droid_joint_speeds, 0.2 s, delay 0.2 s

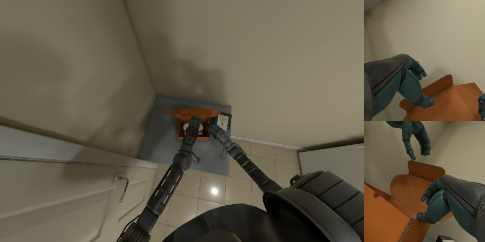R joints -30 17 1 81 -6 49 21, 376 -303 115, 84 23 -49, 48 12 87, 30, tips 15 25 124, 21 70 126, 4 70 125, -13 70 121. L joints 0 4 -56 89 43 20 -41, 400 -203 269, 65 -62 -44, -33 30 -90, 56, tips 15 -11 124, 21 -82 126, 4 -82 126, -12 -83 122. Torso joints 733. Base. Head -24 68. Camera 212 -23 912, 34 -15 -93, -41 -91 0

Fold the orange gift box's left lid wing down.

[0.00, 0.00, 0.00, 0.00, 0.00, 0.00, 0.00, 0.46, 0.000, 0.000, 0.000, 0.000, 0.000, 0.000, 0.000, 0.000, 0.000, 0.000, 0.000, 0.000, -0.19, -0.01, 0.61, 0.24, 0.08, -0.60, -0.01, 0.42, 0.000, 0.000, 0.000, 0.000, 0.000, 0.000, 0.000, 0.000, 0.000, 0.000, 0.000, 0.000, 0.000, 0.000, 0.000, 0.00, 0.00, 0.00]
